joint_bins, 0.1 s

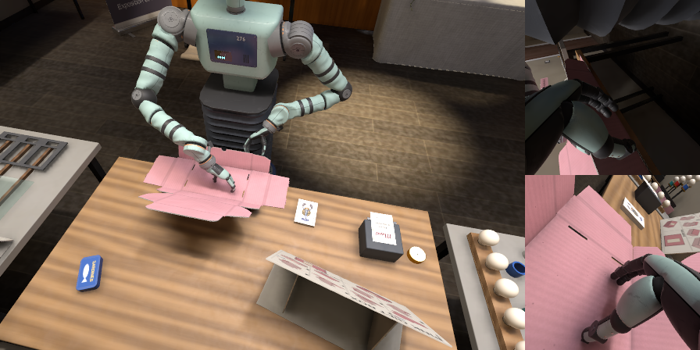R joints 53 25 -68 82 74 -50 3, 442 39 794, 1 1 -100, 31 95 2, 74, tips 12 -4 104, 17 83 105, 3 83 105. L joints -10 48 -51 133 -5 -40 -17, 262 130 810, 75 10 -65, -7 99 7, 45, tips 13 -11 104, 18 -68 105, 3 -68 105. Torso joints 291. Base. Camera 1068 285 1689, -62 -9 -78, -19 98 4

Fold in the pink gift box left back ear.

129 129 128 130 128 127 130 241 128 128 128 128 128 128 128 128 128 111 129 144 128 123 136 141 146 128 128 128 128 128 128 128 127 128 128 128 128 128
